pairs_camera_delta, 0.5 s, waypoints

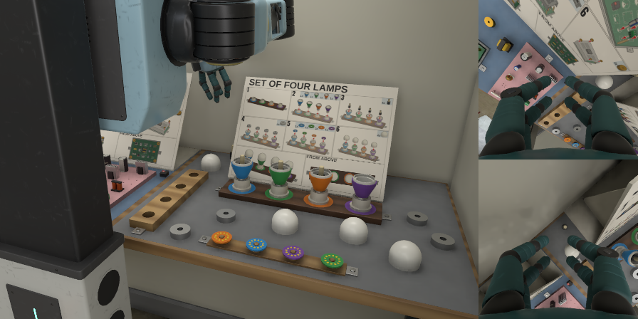R -64 -196 1175, 23 84 49, 51 32 -80, 26, tips 19 -21 131, 19 21 131, -19 21 131, -19 -21 131. L -280 -157 1090, -1 92 38, 90 -15 40, 19, tips 19 18 131, 19 -18 131, -19 -18 131, -19 18 131. Base. Camera 469, 1 -93 -38

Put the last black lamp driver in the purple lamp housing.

R: position x=+27 y=+127 z=+41 rotation rx=+0.6 ry=-0.2 rz=+0.1 index index_x=+0 index_y=+0 index_z=+0 middle middle_x=+0 middle_y=+0 middle_z=+0 ring ring_x=+0 ring_y=+0 ring_z=+0 | L: position x=+0 y=+0 z=+0 grip=-1 index index_x=+0 index_y=+0 index_z=+0 middle middle_x=+0 middle_y=+0 middle_z=-1 ring ring_x=+0 ring_y=+0 ring_z=+0 | base forward=+0 left=+0 turn_left=+0.0
